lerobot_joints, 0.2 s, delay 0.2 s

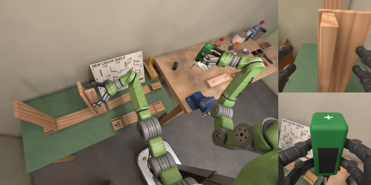R joints 46 6 61 84 105 -120 101, 554 -369 488, 86 38 -33, 42 -91 3, 34, tips 19 -21 144, 18 29 147, -18 28 147, -18 -22 143. L joints -12 36 46 16 -35 -120 -143, 675 318 337, 10 96 -25, 99 -10 2, 101, tips 18 58 147, 18 -59 147, -18 -58 147, -18 58 147. Torso joints 759. Base. Camera 318 303 1035, 32 -31 -90, -51 -85 11
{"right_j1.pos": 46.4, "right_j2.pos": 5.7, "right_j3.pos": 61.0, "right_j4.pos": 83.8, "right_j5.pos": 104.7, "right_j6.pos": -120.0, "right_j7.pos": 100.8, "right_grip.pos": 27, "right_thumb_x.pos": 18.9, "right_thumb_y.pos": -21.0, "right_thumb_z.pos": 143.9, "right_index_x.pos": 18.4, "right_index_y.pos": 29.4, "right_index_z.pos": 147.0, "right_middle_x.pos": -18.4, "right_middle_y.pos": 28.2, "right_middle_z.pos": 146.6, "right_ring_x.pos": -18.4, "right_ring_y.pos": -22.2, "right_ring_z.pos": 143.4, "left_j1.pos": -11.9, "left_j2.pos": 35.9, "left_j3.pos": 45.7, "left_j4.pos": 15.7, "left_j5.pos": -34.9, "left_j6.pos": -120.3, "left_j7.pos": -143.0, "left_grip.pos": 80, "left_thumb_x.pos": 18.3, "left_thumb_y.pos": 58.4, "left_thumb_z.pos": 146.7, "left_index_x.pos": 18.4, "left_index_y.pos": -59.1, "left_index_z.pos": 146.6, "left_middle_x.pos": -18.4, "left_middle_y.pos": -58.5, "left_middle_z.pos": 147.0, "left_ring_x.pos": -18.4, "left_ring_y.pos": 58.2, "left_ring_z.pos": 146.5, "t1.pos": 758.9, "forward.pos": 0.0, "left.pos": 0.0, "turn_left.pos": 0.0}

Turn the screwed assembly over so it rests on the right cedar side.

{"right_j1.pos": 46.5, "right_j2.pos": 5.7, "right_j3.pos": 61.1, "right_j4.pos": 83.8, "right_j5.pos": 104.8, "right_j6.pos": -120.0, "right_j7.pos": 100.8, "right_grip.pos": 15, "right_thumb_x.pos": 18.8, "right_thumb_y.pos": 17.7, "right_thumb_z.pos": 121.0, "right_index_x.pos": 16.4, "right_index_y.pos": -28.6, "right_index_z.pos": 109.1, "right_middle_x.pos": -20.4, "right_middle_y.pos": -28.8, "right_middle_z.pos": 109.7, "right_ring_x.pos": -19.4, "right_ring_y.pos": 28.9, "right_ring_z.pos": 103.4, "left_j1.pos": -12.9, "left_j2.pos": 36.4, "left_j3.pos": 45.5, "left_j4.pos": 15.6, "left_j5.pos": -34.2, "left_j6.pos": -121.7, "left_j7.pos": -142.1, "left_grip.pos": 81, "left_thumb_x.pos": 18.3, "left_thumb_y.pos": 57.8, "left_thumb_z.pos": 146.6, "left_index_x.pos": 18.4, "left_index_y.pos": -58.7, "left_index_z.pos": 146.8, "left_middle_x.pos": -18.4, "left_middle_y.pos": -58.3, "left_middle_z.pos": 147.0, "left_ring_x.pos": -18.4, "left_ring_y.pos": 58.0, "left_ring_z.pos": 146.4, "t1.pos": 759.0, "forward.pos": -0.1, "left.pos": -0.2, "turn_left.pos": 0.0}
